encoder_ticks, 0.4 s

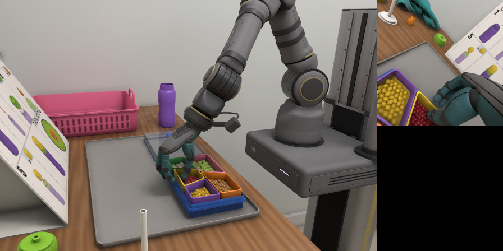R joints 15 21 43 118 -67 31 79, 476 153 48, -6 -1 -100, 100 -3 -6, 14, tips 13 26 104, 18 53 105, 3 53 105. Torso joints 489. Base. Camera 658 731 368, -31 -89 -32, -94 33 2
2218,2290,2542,3387,1290,2400,2946,14,13,26,104,18,53,105,3,53,105,489,0,0,2048

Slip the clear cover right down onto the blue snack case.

2330,2223,2621,3403,1408,2395,2819,24,13,21,104,18,58,105,3,58,105,489,0,0,2048
